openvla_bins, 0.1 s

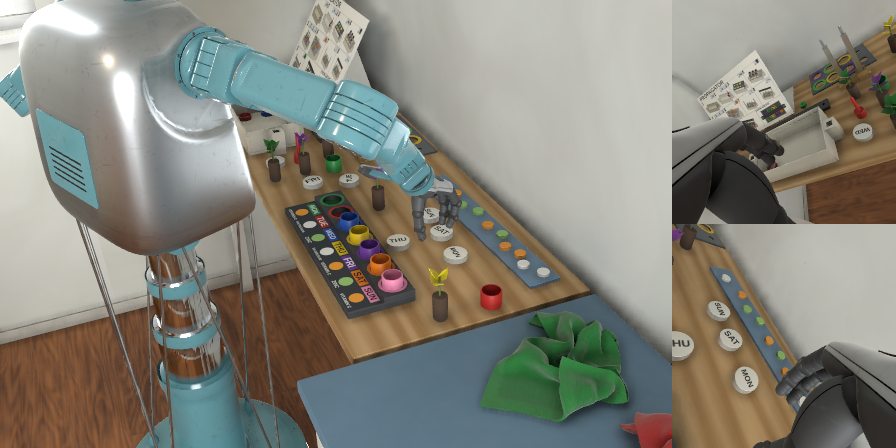R 189 6 1588, 8 85 52, 72 -41 56, 51, tips 15 13 124, 22 79 125, 4 80 125. L -403 -366 2022, 8 85 52, -72 41 -56, 96, tips 15 12 123, 21 -106 124, 4 -106 125. Base. Camera 983, -8 -85 -52

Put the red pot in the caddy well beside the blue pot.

144 135 119 129 134 132 137 128 128 128 128 128 128 128 128 128 128 128 128 128 128 128 255 128 128 128 128 128 128 128 128 128 128 128 128
